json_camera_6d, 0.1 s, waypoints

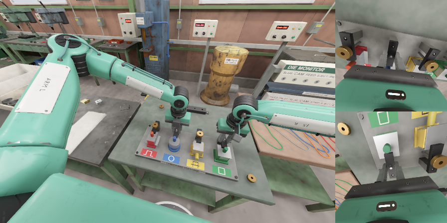R 270 137 536, 0 73 69, -97 -17 18, 22. L 47 97 578, 0 73 69, 97 16 -17, 22. Base. Camera 558, 0 -73 -69
{"right": {"position": [0.270, 0.137, 0.536], "rotation": [-0.243, 0.666, -0.705, -0.970, -0.167, 0.177], "gripper": 0.022}, "left": {"position": [0.047, 0.097, 0.578], "rotation": [0.236, -0.668, 0.706, 0.972, 0.162, -0.171], "gripper": 0.022}, "base": [0.000, 0.000, 0.000]}

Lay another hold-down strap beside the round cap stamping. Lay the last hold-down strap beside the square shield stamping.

{"right": {"position": [0.270, 0.137, 0.536], "rotation": [-0.249, 0.668, -0.702, -0.968, -0.170, 0.183], "gripper": 0.032}, "left": {"position": [0.047, 0.097, 0.579], "rotation": [0.249, -0.659, 0.709, 0.968, 0.172, -0.180], "gripper": 0.032}, "base": [0.000, 0.000, 0.000]}
